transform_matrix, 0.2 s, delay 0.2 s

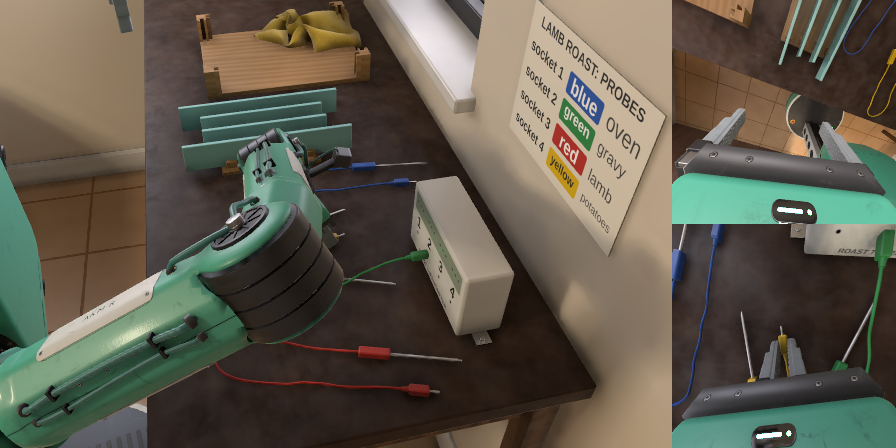R 589 -3 16, 42 4 -91, 9 -100 0, 12. L 372 383 287, 0 0 -100, 0 -100 0, 110. Camera 311 -709 748, 28 68 -68, 92 -39 0
right matrix: 0.904 0.089 0.419 0.589 0.081 -0.996 0.036 -0.003 0.420 0.002 -0.907 0.016; gripper: 0.012
left matrix: 1.000 0.000 -0.002 0.372 0.000 -1.000 -0.002 0.383 -0.002 0.002 -1.000 0.287; gripper: 0.110

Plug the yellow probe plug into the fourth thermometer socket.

right matrix: 0.905 0.081 0.419 0.590 0.075 -0.997 0.032 -0.008 0.420 0.002 -0.908 0.051; gripper: 0.000
left matrix: 1.000 0.001 -0.002 0.372 0.001 -1.000 -0.002 0.383 -0.002 0.002 -1.000 0.287
